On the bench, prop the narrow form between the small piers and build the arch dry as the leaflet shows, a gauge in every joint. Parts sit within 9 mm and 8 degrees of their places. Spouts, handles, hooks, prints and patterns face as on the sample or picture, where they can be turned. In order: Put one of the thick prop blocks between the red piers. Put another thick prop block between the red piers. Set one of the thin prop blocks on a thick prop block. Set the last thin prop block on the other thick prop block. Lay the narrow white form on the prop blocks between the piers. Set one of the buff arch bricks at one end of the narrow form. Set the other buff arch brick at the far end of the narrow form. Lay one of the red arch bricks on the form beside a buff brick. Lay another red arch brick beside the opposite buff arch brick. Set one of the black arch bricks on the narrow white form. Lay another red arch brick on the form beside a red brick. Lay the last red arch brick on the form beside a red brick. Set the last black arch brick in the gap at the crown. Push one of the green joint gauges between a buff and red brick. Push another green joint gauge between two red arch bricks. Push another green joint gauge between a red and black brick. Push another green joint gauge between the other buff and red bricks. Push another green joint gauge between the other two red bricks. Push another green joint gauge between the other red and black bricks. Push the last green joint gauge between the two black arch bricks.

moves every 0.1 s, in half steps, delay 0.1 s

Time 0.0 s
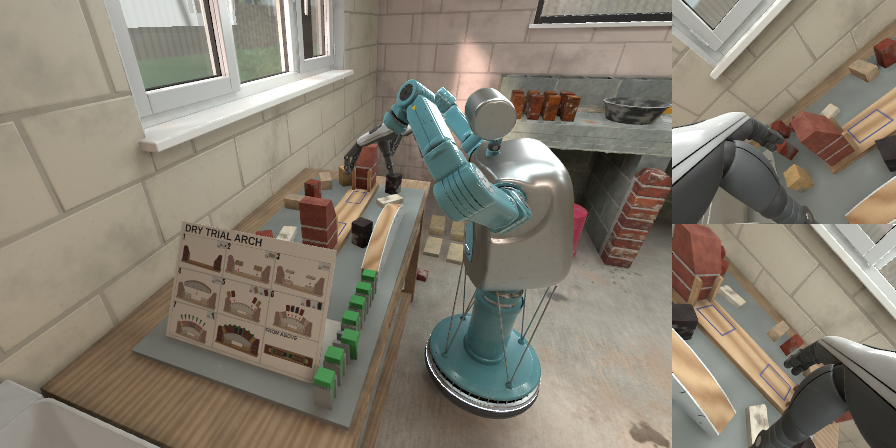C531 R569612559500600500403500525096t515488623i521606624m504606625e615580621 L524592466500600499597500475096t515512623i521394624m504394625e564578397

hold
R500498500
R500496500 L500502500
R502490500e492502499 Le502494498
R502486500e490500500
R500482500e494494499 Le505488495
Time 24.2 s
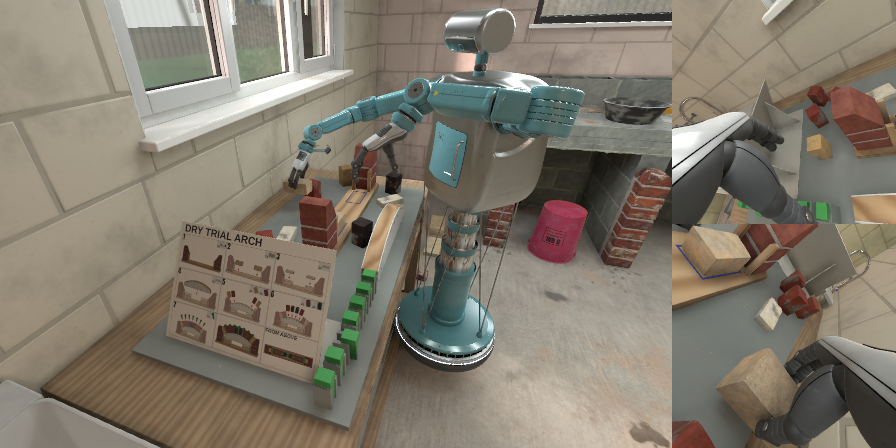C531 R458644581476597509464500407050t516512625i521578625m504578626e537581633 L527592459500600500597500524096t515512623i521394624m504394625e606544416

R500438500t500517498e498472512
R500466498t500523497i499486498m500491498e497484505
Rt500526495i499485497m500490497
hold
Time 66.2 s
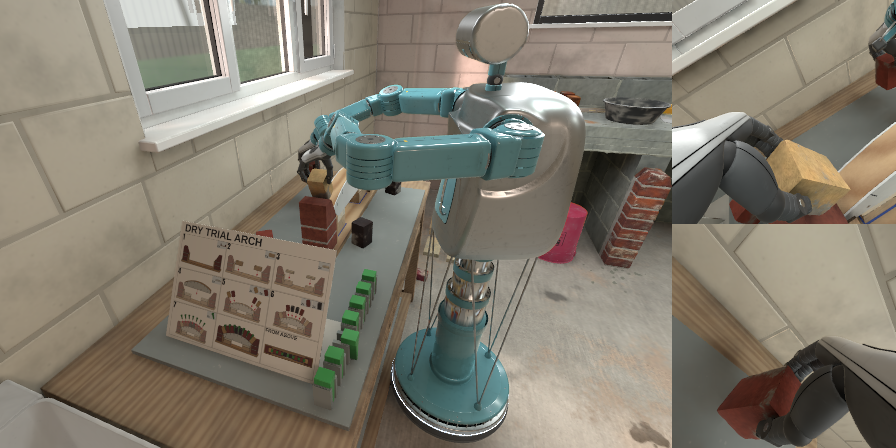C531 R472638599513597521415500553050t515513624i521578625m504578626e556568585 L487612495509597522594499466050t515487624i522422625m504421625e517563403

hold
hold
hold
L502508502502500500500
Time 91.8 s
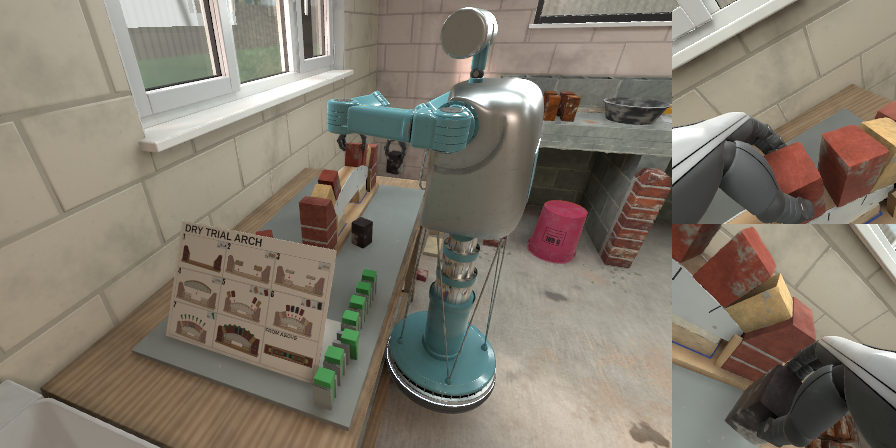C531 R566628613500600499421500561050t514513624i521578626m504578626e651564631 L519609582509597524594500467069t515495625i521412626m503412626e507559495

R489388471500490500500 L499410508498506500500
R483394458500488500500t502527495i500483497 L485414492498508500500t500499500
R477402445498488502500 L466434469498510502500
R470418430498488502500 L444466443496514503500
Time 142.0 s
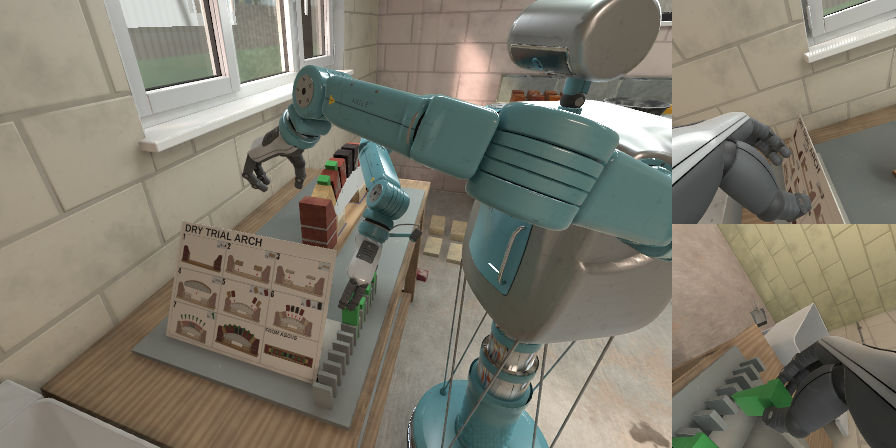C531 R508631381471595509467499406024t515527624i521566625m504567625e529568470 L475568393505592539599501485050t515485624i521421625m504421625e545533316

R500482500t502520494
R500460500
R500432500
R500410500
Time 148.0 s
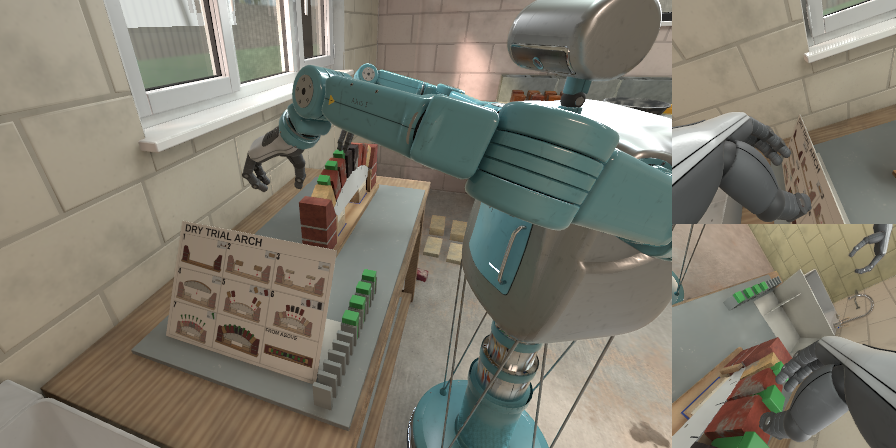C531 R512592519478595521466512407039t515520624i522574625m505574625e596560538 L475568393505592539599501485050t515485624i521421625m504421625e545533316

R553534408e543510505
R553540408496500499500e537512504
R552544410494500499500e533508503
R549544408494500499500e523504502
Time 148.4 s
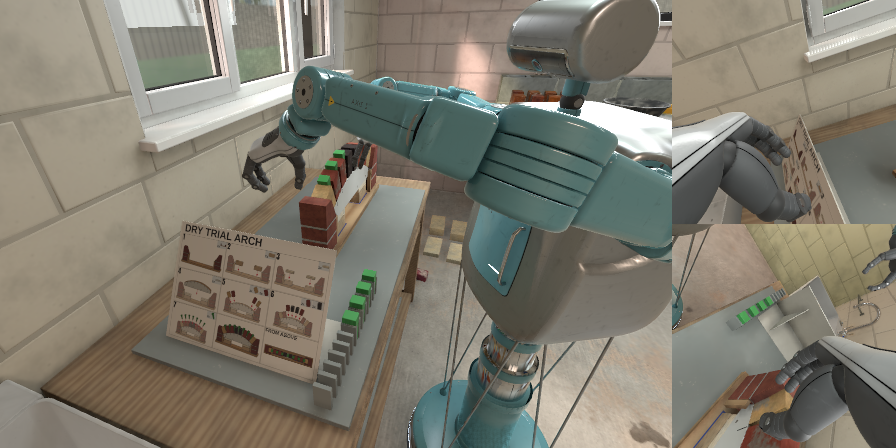C531 R523600499479596518466510407039t515520624i522574625m504574625e604562539 L475568393505592539599501485050t515485624i521421625m504421625e545533316

R543544408495500497500e506502501
R537546407495500497500e490502500
R528548404494500499500
R522546401494498499500
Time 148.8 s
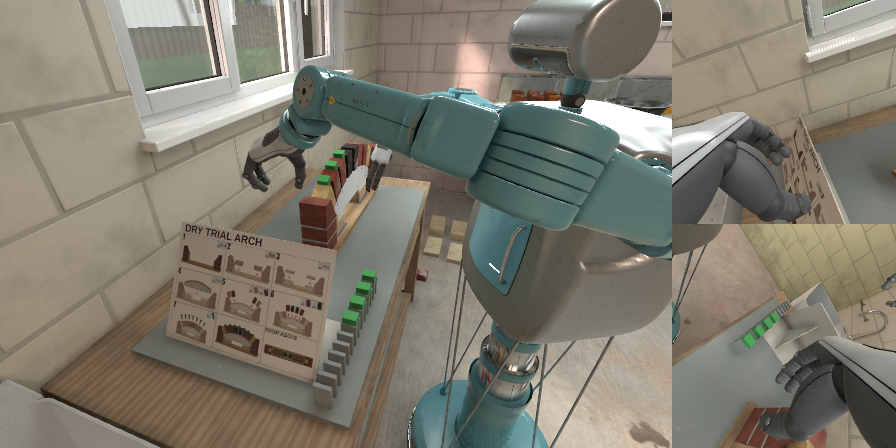C531 R531610478480597516465508406039t515520624i522574625m504574625e603562539 L475569393505592539599501485050t515485624i521421625m504421625e545533316

R514546400
R504548402496500499500
R494548402495500497500
R489546400496500499500e385514467
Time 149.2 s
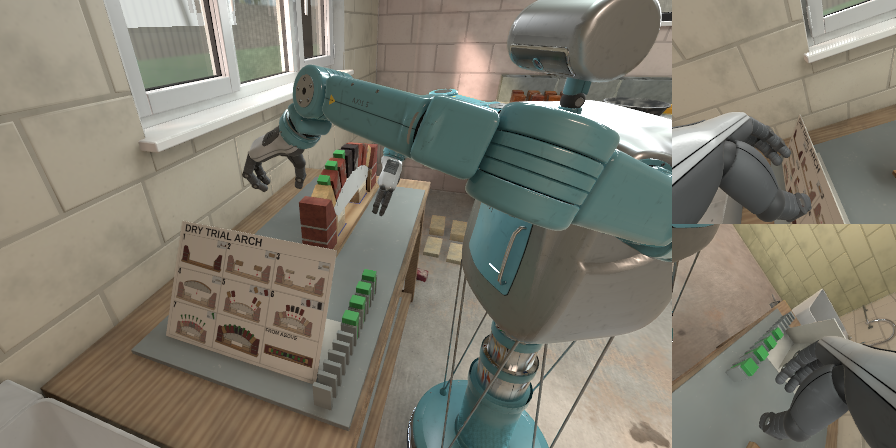C531 R533621457481597513466506406039t515520624i522574625m504574625e583564536 L475568393505592539599501485050t515485624i521421625m504421625e545533316

R483546399494502499500e382518451
R475544403
R466544404496500499500
R460544407
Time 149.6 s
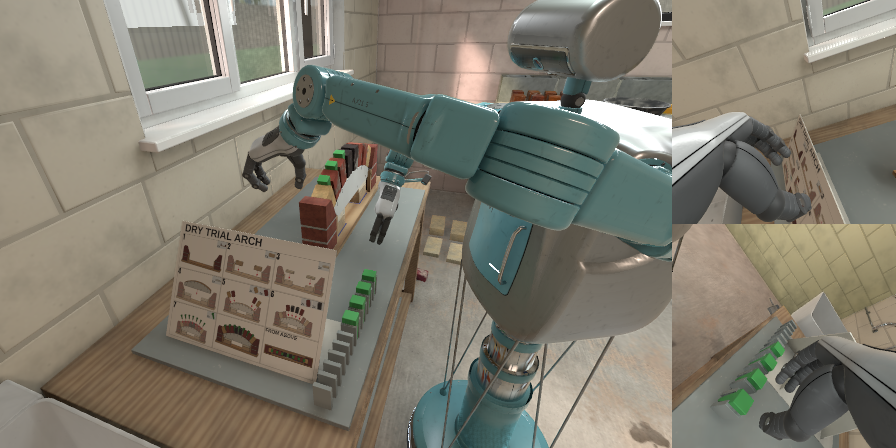C531 R528630435483598510466504406039t515520624i522574625m504574625e559570523 L475568393505592539599501485050t515485624i521421625m504421625e545533316

R456544408496500501500
R454542408496502501500
R452542409496502501500e441534415
R452542411
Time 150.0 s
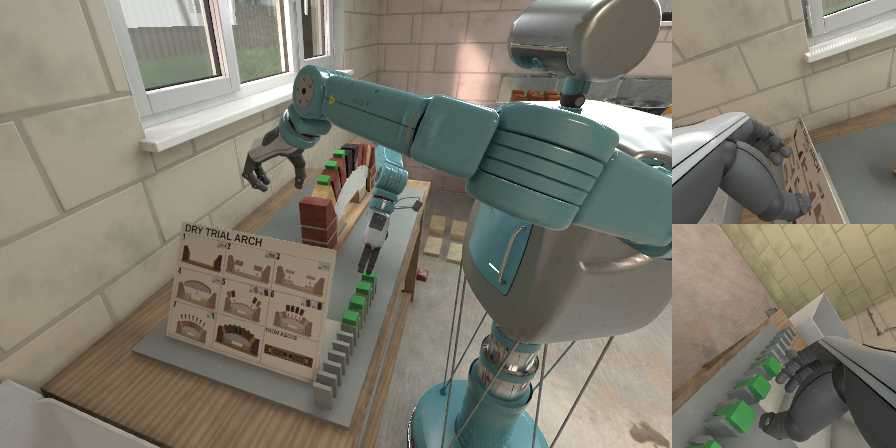C531 R519640415483598508466502406039t515520624i522574625m504574625e543578505 L475568393505592539599501485050t515485624i521421625m504421625e545533316

R453542413498500500500
R456538418
R465530437498500500500
R477520457
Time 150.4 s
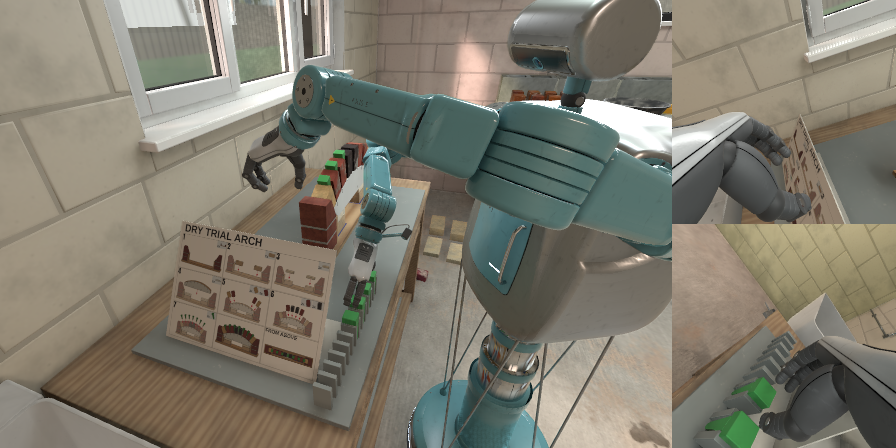C531 R510648398484598507466501406039t515520624i522574625m504574625e536584488 L475569393505592539599501485050t515485624i521421625m504421625e545533316

R487512482
R493504497
hold
hold
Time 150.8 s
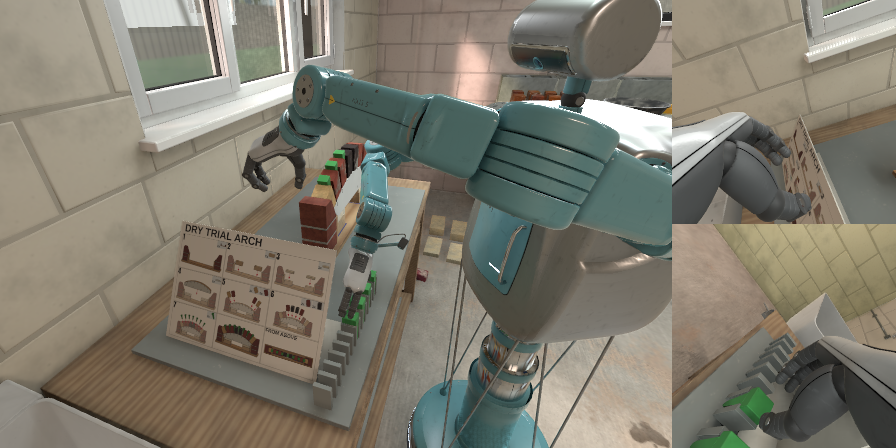C531 R509649395483598506466500406039t515520624i522574625m504574625e535585485 L475568393505592539599501485050t515485624i521421625m504421625e545533316

hold
hold
R498518500
R498538500498500500500t500503500i499497500m500497500
R498546500t500505500i499495500m500495500
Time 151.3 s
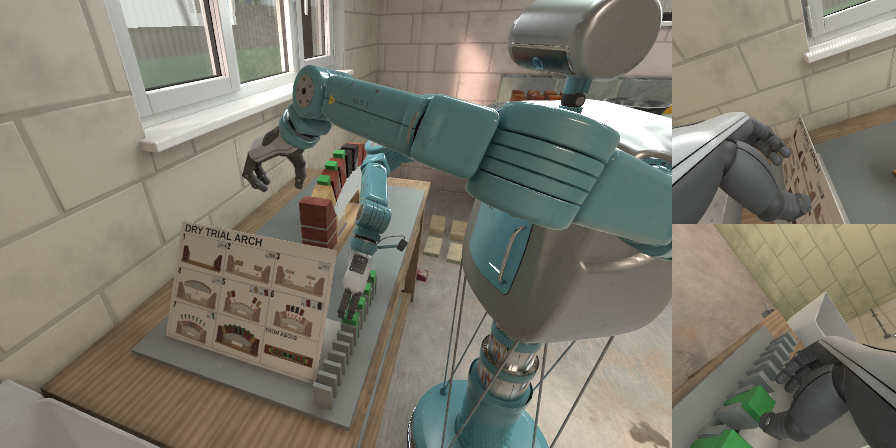C531 R508653395483598506466500406038t515520624i521574625m504574625e536588485 L475568393505592539599501485050t515485624i521421625m504421625e545533316

R498542502i500495500
R500526502t500505500i500495500m500495500e501508496
Rt500504500i500495500m500495500
R500500500t500501500m500495500
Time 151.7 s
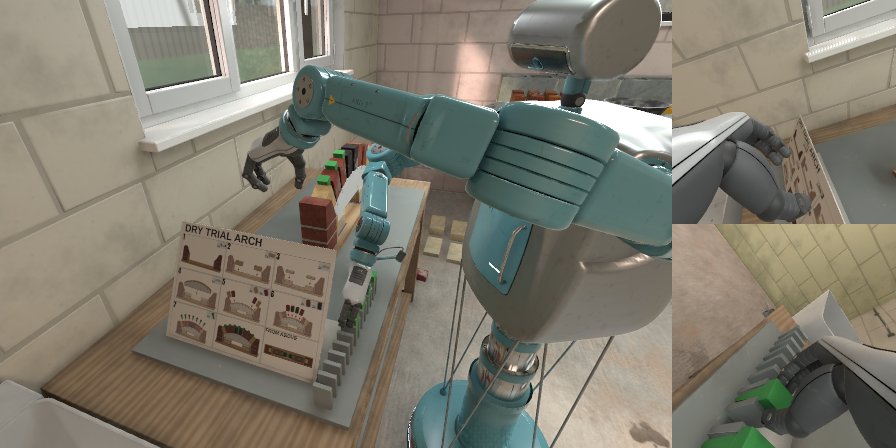C531 R508659395483598506466499406027t515525625i521568626m504568625e537590484 L475568393505592539599501485050t515485624i521421625m504421625e545533316

Rt501513497i500491498m500497499
Rt502527491i499484495m501493497
R500498500t503531489i499482493m501492496
R500482500t502526491i499484494
R500462500i500483495m500491497
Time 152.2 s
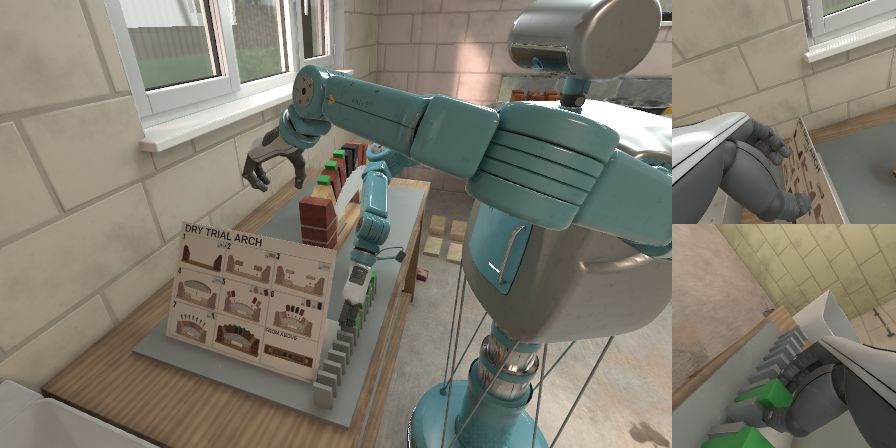C531 R508659395483598506466500406024t515527624i521566625m504567625e536589484 L475568393505592539599501485050t515485624i521421625m504421625e545533316

R500436500t502524492i500484495
R502414502t502522493m500492498
R515406518t502521494i499486496
R531412537498498500500t502519494i499487496m500493497
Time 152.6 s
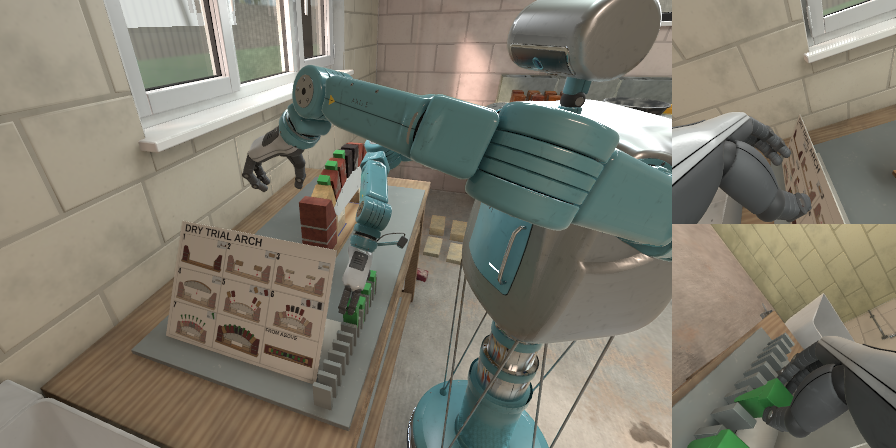C531 R509643396483598505466499406024t515527624i521566625m504567625e535581488 L475568393505592539599501485050t515485624i521421625m504421625e545533316

R539416548t501518495i499488496e514450558
R541416552498500500500t501516496i499489497m500494498e518446560
R541416552498498500500e524448561
R541418552498498500500i500489497e530454560
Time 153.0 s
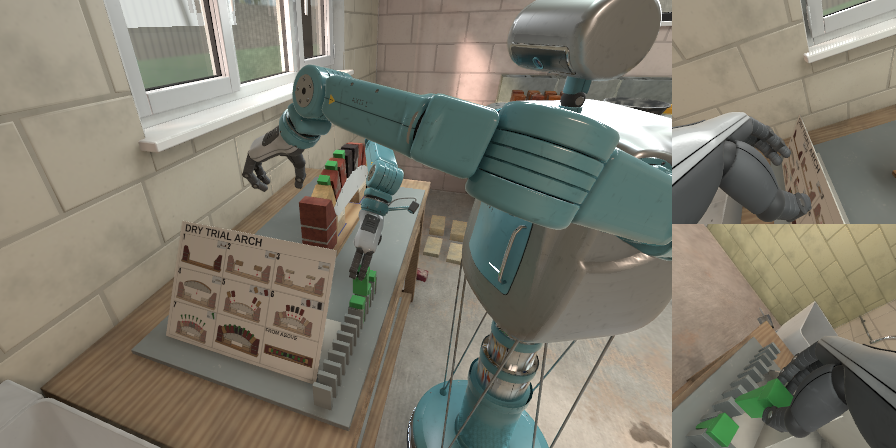C531 R517625406482598504467497406025t515527624i521566625m504567625e539570501 L475568393505592539599501485050t515485624i521421625m504421625e545533316

R541418552498498500500e534452559
R544418553496498501500e543452562
R544418553
R542416554496498501500t501516496i499490497 L502500502
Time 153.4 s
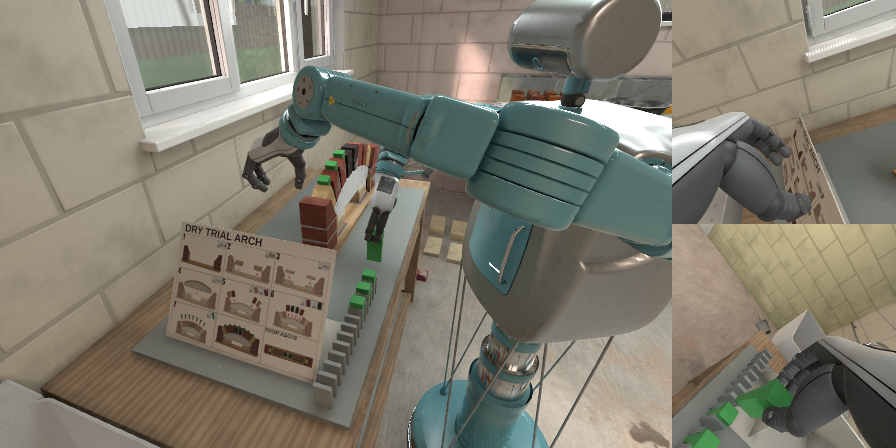C531 R526607417481598501468494405025t515527624i521566625m504567625e548560514 L475568393505592539599501485050t515485624i521421625m504421625e545533316

R539414550 L513510506
R535412549496498499500 L526522512498502500500
R530410548496498499500 L546538521494504501500
R526406544496498501500 L562552528490506502500
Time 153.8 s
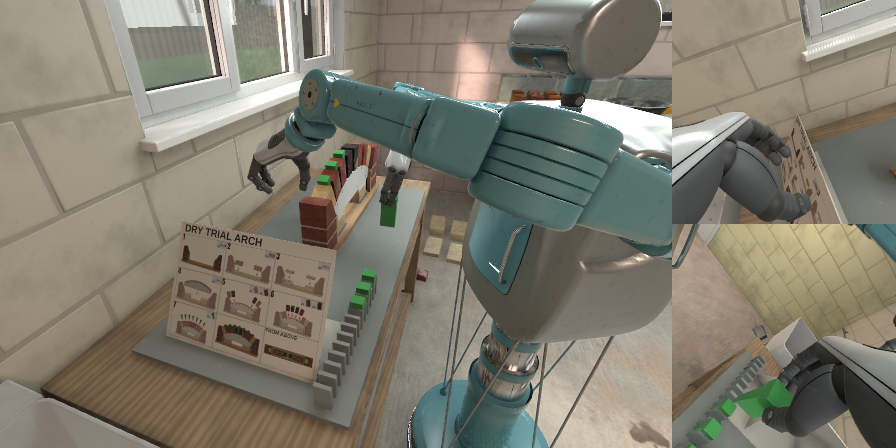C531 R534589428480598498470491405025t515526625i521566625m504567625e561553525 L479572395505592538599501484050t515485624i521421625m504421625e546533314

R519402539496498501500 L573560534488508502500
R510400535496498501500 L575564536486510500500e502488510
R501396530494498501500e521474507 L577564536486512500500
R494394523494496501500e510468498 L577566536486512502500
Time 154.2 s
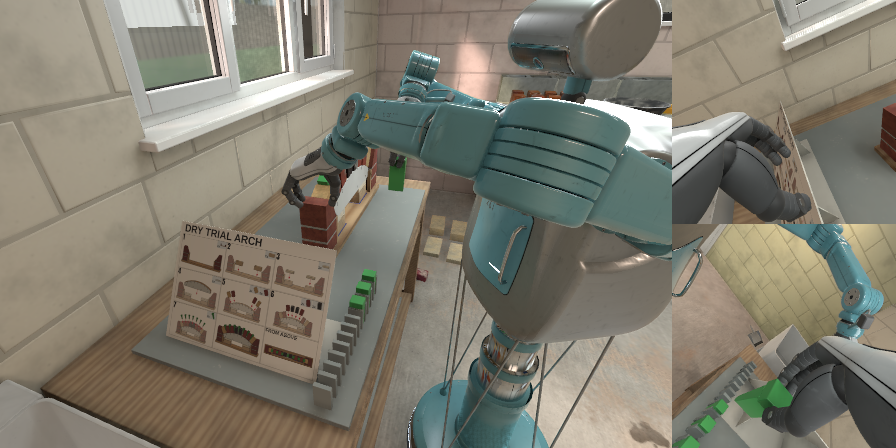C531 R538568436479598494471488405025t515526625i521566625m504567625e568548528 L495585402506596529598501478050t515485624i521421625m504421625e546531316

R487396516494496501500 L573570534486512502500
R477398510496498501500 L564578530486510502500
R468400505496498501500 L549588524486510502500
R461402498496498501500 L533598517488508502500
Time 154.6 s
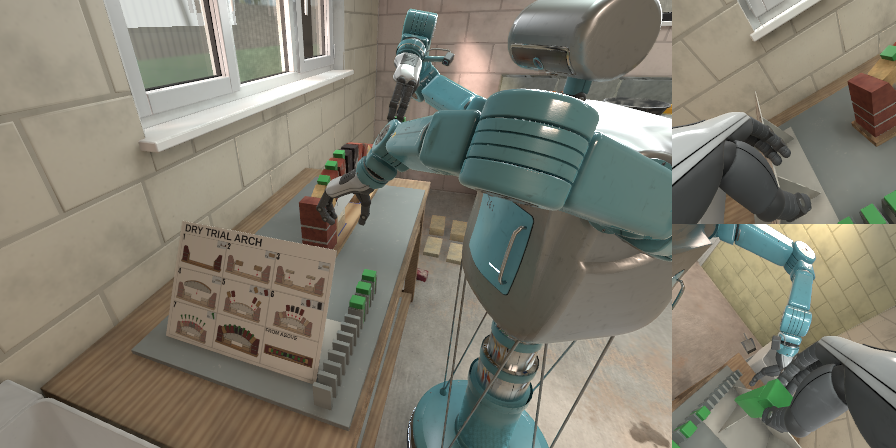C531 R534545440478597490473484405025t515526625i521566625m504567625e565540524 L509601408505598518595500470050t515485624i521421625m504421625e542534323

R456404493494498501500 L518602509494506501500e474552527
R451408488494498501500 L506606501e477562518
R447414485494498503500e471450448 L502606500e480572515
R446424483 L500606500500500500500
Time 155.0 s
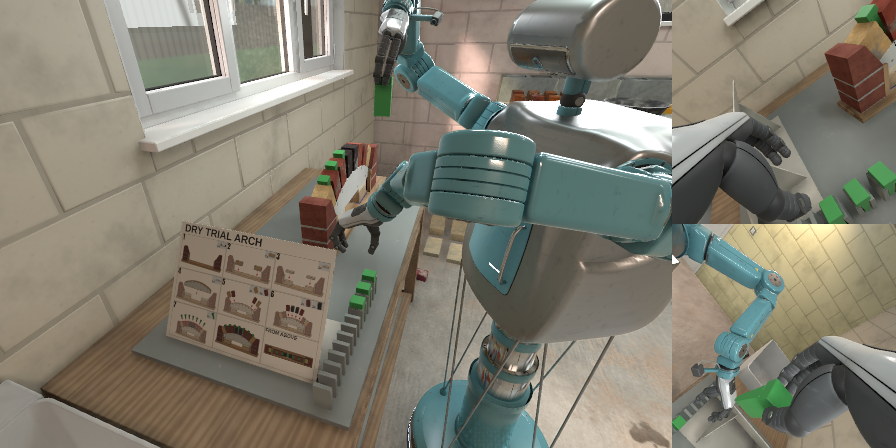C531 R525525438479597486476480405025t515526625i521566625m504567625e557531514 L513623409505599514594500467050t515485624i521421625m504421625e537547328

R457442485496500503500 L500602498e488598502
R472462489 L500596498e494596499
R485480494 L500574498
L502550500
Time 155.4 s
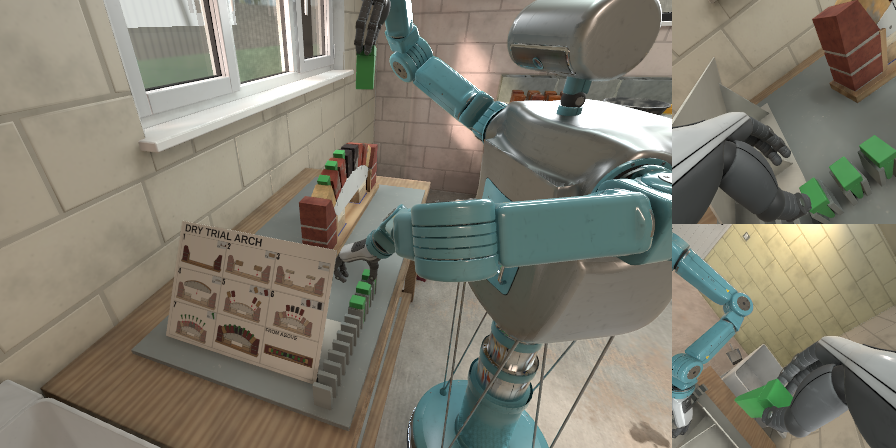C531 R517514435478596484476478405025t515526625i521566625m504567625e554525506 L513645409506599514594499467050t515485624i521421625m504421625e535565329

L502526502
L500508500
hold
hold
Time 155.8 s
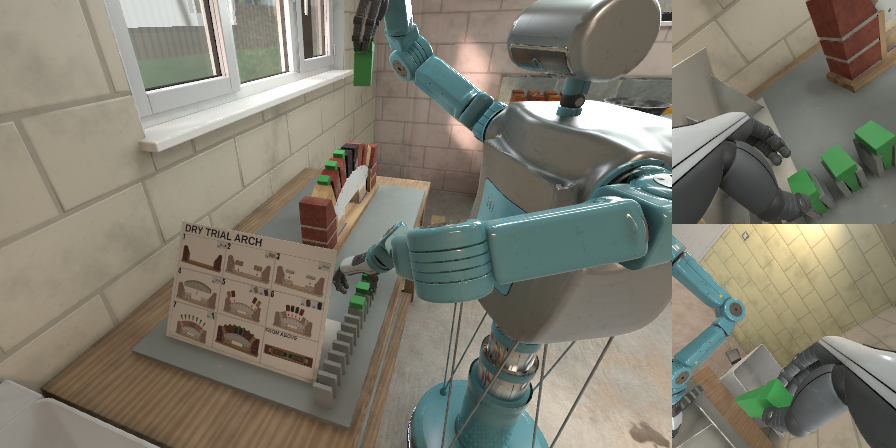C531 R516513435477596484476478405025t515526625i521566625m504567625e554525507 L513649409505599514594500467050t515485624i521421625m504421625e535568329

hold
hold
L500518502e502522502
L500538502498498500500t500497500i500503500m500503500e506546499
L502546500t500491500i500509500m500508500
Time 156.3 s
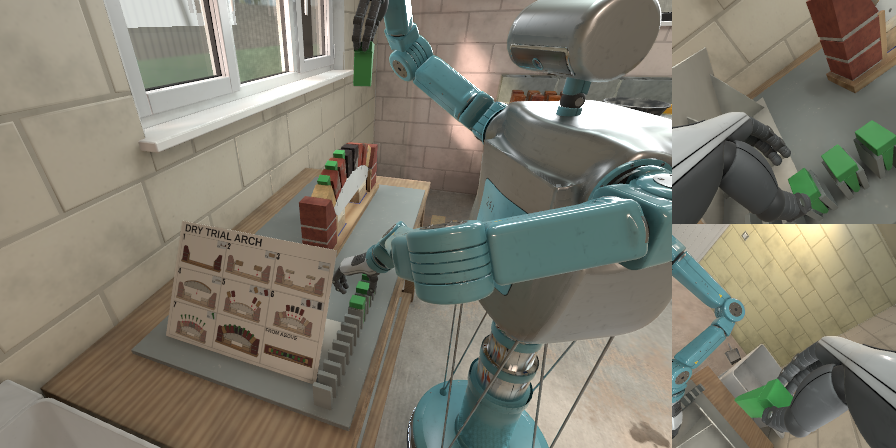C531 R516513435477596484476478405025t515526625i521566625m504567625e554525507 L513652410505599514594500467050t515485624i521421625m504421625e536572329

L500540498t500495500i500506500m500506500
L500524500t500489499i500506499m501503499
Lt499500500i500502500m500502500
Lt500497500i500505500m500505500
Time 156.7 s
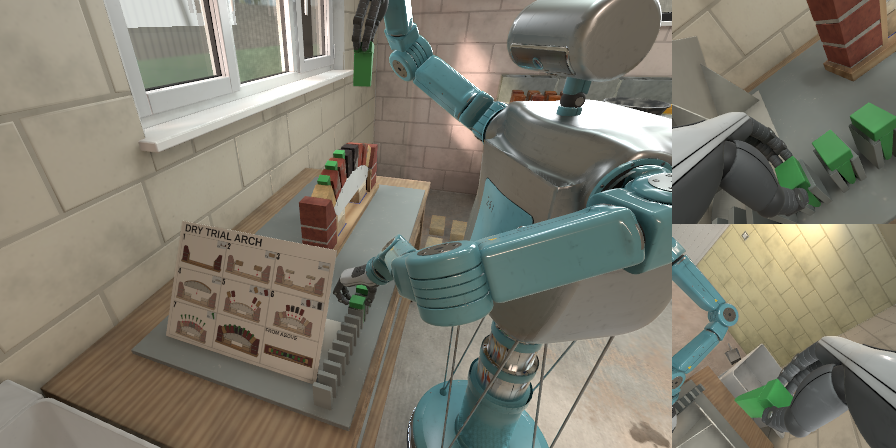C531 R516514435477596484476478405025t515526625i521566625m504567625e554525507 L513659410505599513594499467035t515477624i521428625m504427625e537577330

Lt500503500i500499500m500504500
Li500499500m500505500
Lt501485497i500509498m500503499
Lt502470491i499519494m500507497
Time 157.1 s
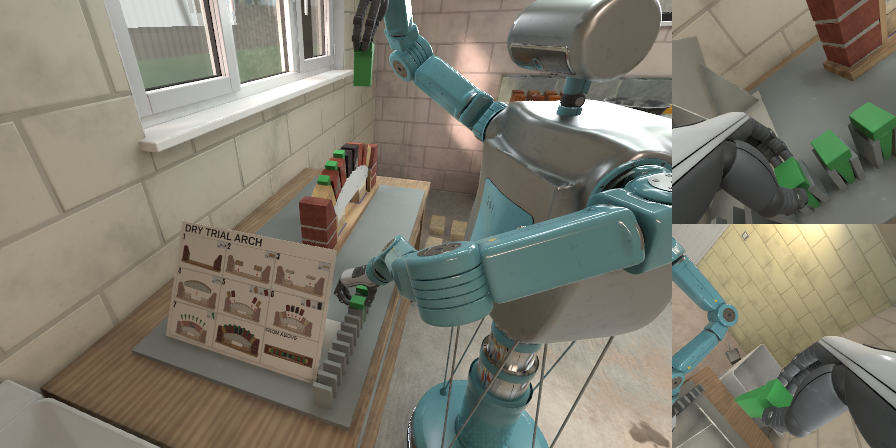C531 R516513435477596484476478405025t515526625i521566625m504567625e554525507 L513659410505599513594500467036t515480624i521428625m504431625e537577330

L500498498t504461486i499524492m501510496
L500484500t503466487i499522492
L498464500t503467488i500522493
L498438500t503470490i500520494m500510497
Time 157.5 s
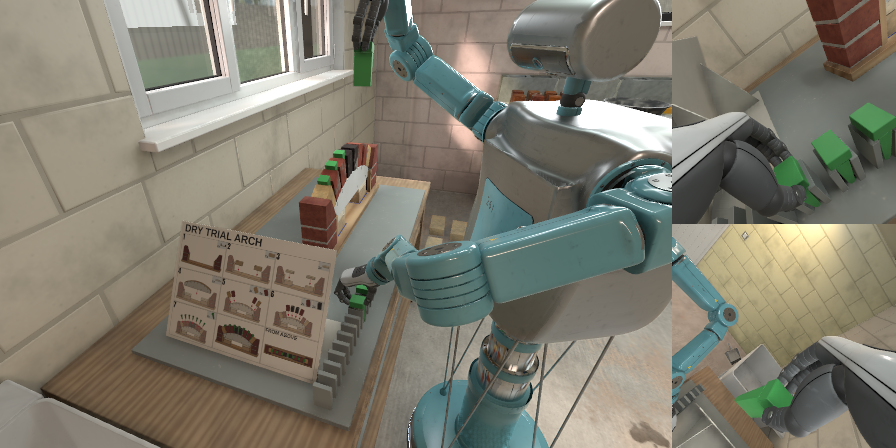C531 R516513435477596484476478405025t515526625i521566625m504567625e554525507 L513656409505599513595500467030t515475624i520431625m504430625e536575329

L500416502t503473492i500518495m500509497e494438491
L502404502t502476493i499516496m500508498e496426490
L500398502t502479494i499514496m500507498e500424488
L500398500t502482495i499512497m500506498e504428489
